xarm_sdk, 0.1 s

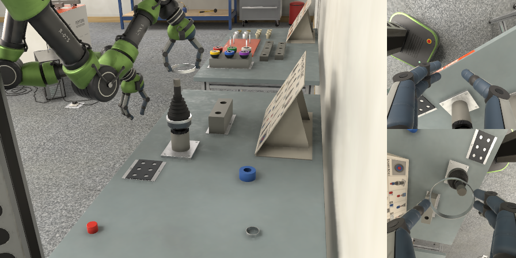R 507 97 314, 0 0 -100, -100 7 0, 77, tips 0 -47 145, 12 46 146, -12 47 146. L 343 259 102, 0 0 -100, 90 45 0, 36, tips 0 27 145, 12 -26 147, -12 -26 147. Base. Camera 264 -1265 706, 17 89 -41, 98 -21 -5
right.set_servo_cartesian([506.5, 97.3, 313.5, 179.8, 0.0, -94.1])
right.set_gripper_position(516)
right.move_thumb(0.0, -47.1, 145.4)
right.move_index(11.5, 46.5, 146.4)
right.move_middle(-11.5, 46.6, 146.4)
left.set_servo_cartesian([342.7, 258.6, 101.6, 179.9, 0.0, 116.4])
left.set_gripper_position(239)
left.move_thumb(0.0, 26.6, 145.5)
left.move_index(11.5, -26.2, 146.6)
left.move_middle(-11.5, -25.8, 146.7)
base.move(0.0, 0.0, 0.0)

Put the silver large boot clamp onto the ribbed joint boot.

right.set_servo_cartesian([505.6, 96.7, 314.1, 179.9, 0.0, -94.1])
right.set_gripper_position(417)
right.move_thumb(0.0, -42.1, 145.4)
right.move_index(11.5, 41.7, 146.4)
right.move_middle(-11.5, 41.9, 146.4)
left.set_servo_cartesian([342.0, 258.0, 102.0, 179.9, 0.0, 116.4])
left.set_gripper_position(238)
left.move_thumb(0.0, 26.5, 145.4)
left.move_index(11.5, -25.5, 146.8)
left.move_middle(-11.5, -25.9, 146.7)
base.move(-18.1, -22.1, 2.4)
